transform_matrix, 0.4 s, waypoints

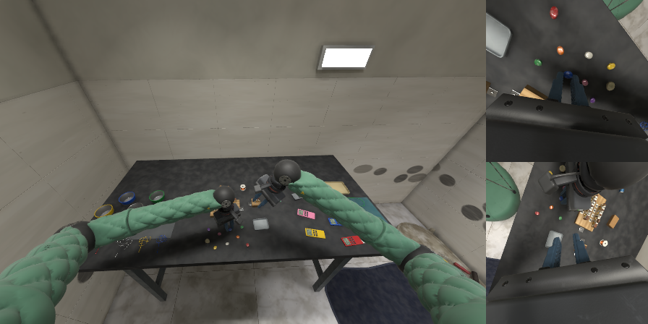R 583 -60 222, 13 41 -90, 70 61 37, 24. L 569 68 50, -6 -5 -100, -50 87 -2, 16. Camera 149 0 772, 79 0 -61, 1 -100 0
right matrix: -0.699 0.704 0.126 0.583 0.684 0.606 0.407 -0.060 0.210 0.371 -0.905 0.222; gripper: 0.024
left matrix: -0.866 -0.497 -0.059 0.569 -0.494 0.868 -0.053 0.068 0.077 -0.017 -0.997 0.050; gripper: 0.016

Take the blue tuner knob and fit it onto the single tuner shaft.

right matrix: -0.699 0.704 0.126 0.583 0.684 0.605 0.407 -0.060 0.210 0.371 -0.905 0.222
left matrix: -0.817 -0.437 -0.377 0.581 -0.325 0.888 -0.324 0.035 0.476 -0.142 -0.868 0.117; gripper: 0.011
